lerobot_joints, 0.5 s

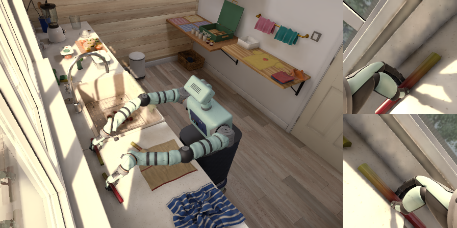R joints 109 37 -88 45 91 -57 58, 803 -149 927, 16 -1 -99, 99 -2 16, 15, tips 13 26 104, 18 54 105, 3 54 105. L joints 109 31 -86 37 88 -62 64, 808 133 928, 15 2 -99, -98 -13 -15, 16, tips 13 -24 104, 18 -52 105, 4 -53 105. Torso joints 140. Base. Camera 921 822 2063, -42 -62 -67, -85 52 6
{"right_j1.pos": 109.1, "right_j2.pos": 37.0, "right_j3.pos": -88.2, "right_j4.pos": 44.5, "right_j5.pos": 90.9, "right_j6.pos": -57.1, "right_j7.pos": 57.6, "right_grip.pos": 19, "right_thumb_x.pos": 13.1, "right_thumb_y.pos": 26.1, "right_thumb_z.pos": 103.8, "right_index_x.pos": 18.0, "right_index_y.pos": 53.6, "right_index_z.pos": 104.6, "right_middle_x.pos": 3.5, "right_middle_y.pos": 54.0, "right_middle_z.pos": 104.6, "left_j1.pos": 109.5, "left_j2.pos": 30.5, "left_j3.pos": -86.2, "left_j4.pos": 36.8, "left_j5.pos": 88.2, "left_j6.pos": -62.4, "left_j7.pos": 64.2, "left_grip.pos": 20, "left_thumb_x.pos": 12.9, "left_thumb_y.pos": -24.5, "left_thumb_z.pos": 104.0, "left_index_x.pos": 18.1, "left_index_y.pos": -52.5, "left_index_z.pos": 105.3, "left_middle_x.pos": 3.6, "left_middle_y.pos": -53.5, "left_middle_z.pos": 104.8, "t1.pos": 140.1, "forward.pos": 0.0, "left.pos": 0.0, "turn_left.pos": 0.0}

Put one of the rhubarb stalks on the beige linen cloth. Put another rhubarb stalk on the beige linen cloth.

{"right_j1.pos": 110.2, "right_j2.pos": 38.4, "right_j3.pos": -88.1, "right_j4.pos": 46.7, "right_j5.pos": 91.2, "right_j6.pos": -58.6, "right_j7.pos": 58.8, "right_grip.pos": 0, "right_thumb_x.pos": 13.9, "right_thumb_y.pos": 33.4, "right_thumb_z.pos": 101.7, "right_index_x.pos": 17.8, "right_index_y.pos": 48.2, "right_index_z.pos": 102.9, "right_middle_x.pos": 3.5, "right_middle_y.pos": 50.7, "right_middle_z.pos": 103.7, "left_j1.pos": 111.5, "left_j2.pos": 32.2, "left_j3.pos": -89.1, "left_j4.pos": 39.6, "left_j5.pos": 90.6, "left_j6.pos": -62.8, "left_j7.pos": 65.8, "left_grip.pos": 1, "left_thumb_x.pos": 13.8, "left_thumb_y.pos": -33.6, "left_thumb_z.pos": 101.2, "left_index_x.pos": 17.7, "left_index_y.pos": -45.7, "left_index_z.pos": 103.4, "left_middle_x.pos": 3.7, "left_middle_y.pos": -51.1, "left_middle_z.pos": 103.9, "t1.pos": 139.3, "forward.pos": 0.0, "left.pos": 0.0, "turn_left.pos": 0.0}
